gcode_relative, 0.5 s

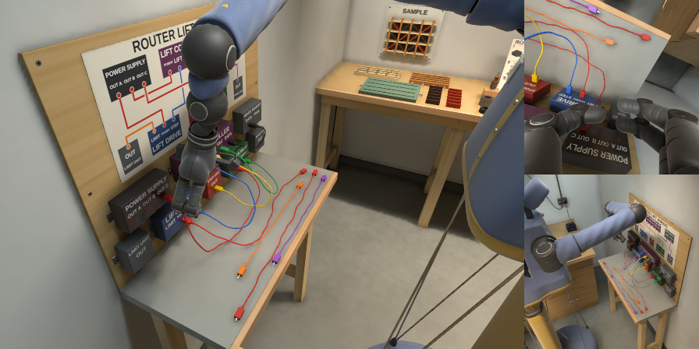R 724 207 262, 24 4 -97, -25 97 -2, 15, tips 0 -20 155, 15 17 158, -15 17 158. Base. Camera 332 683 768, 33 -74 -58, -91 -41 0

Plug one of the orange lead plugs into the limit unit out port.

G91 G1 X59.3 Y-25.6 Z-6.6 A-2.0 B-9.9 C-13.5 S23.9
M100 (thumb) 0.0 -4.5 3.2
M100 (index) 0.0 6.4 2.6
M100 (middle) 0.0 5.9 3.4
